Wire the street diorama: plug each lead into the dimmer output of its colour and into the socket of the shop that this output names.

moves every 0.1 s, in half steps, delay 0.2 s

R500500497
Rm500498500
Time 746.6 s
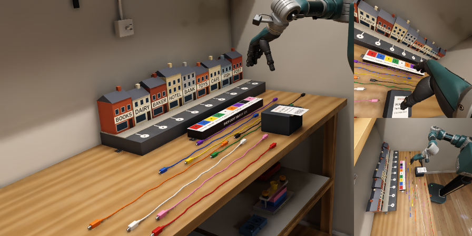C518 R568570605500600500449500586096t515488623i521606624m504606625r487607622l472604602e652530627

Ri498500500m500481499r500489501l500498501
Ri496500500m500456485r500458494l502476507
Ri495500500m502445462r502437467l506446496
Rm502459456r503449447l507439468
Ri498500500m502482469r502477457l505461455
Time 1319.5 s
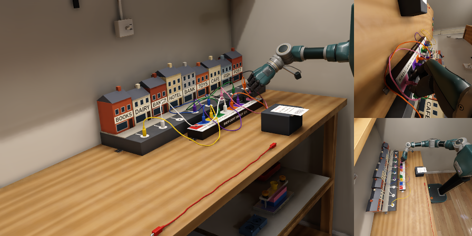C518 R572616678442574535450502414002t512533625i519554626m506545562r490543556l478541551e671569632

Rt506514496i502489496
R501500498t504513496
R501498498
R500498500
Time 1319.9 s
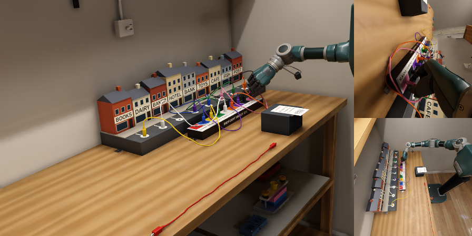C518 R572617678443574535449502414003t515532625i516554626m506545562r490543556l478541551e671569632

R500496500t502509498i501492498
Rt500503499i500498499
R501498498t500499500i500500499
Rt500498500i500501499
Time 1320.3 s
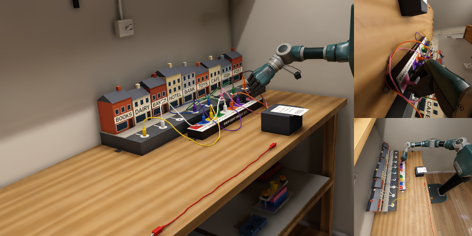C518 R572617679443574535450502414003t516533625i516555626m506545562r490543556l478541551e670569632

Rt500498500i500501500
Rt500497500i500502500
Rt500495500i499507500m500500502r500499502l500499502
Rt500498500i499507499m500500504r500499504l500499503
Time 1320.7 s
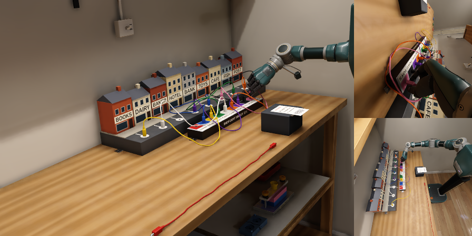C518 R572617679443574535450502414006t515531625i516557626m506545562r490543556l478541551e670569632

Rt500501500i499505500m500498508
Rt500503500i500501500m500499504r500499506l501499505
Rm500498505
Rm500499504r500499505l500500503
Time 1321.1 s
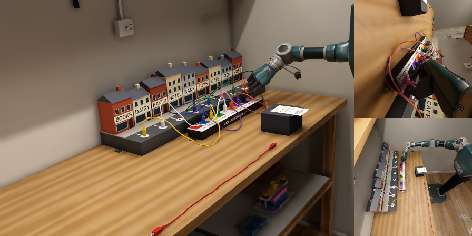C518 R572617679443574535449502414012t515528625i515564625m507545567r490542559l478540554e671569632

Rr500499503l500500502
Rm500500502r500500502
Rm500501502r500500501
Rl501500501
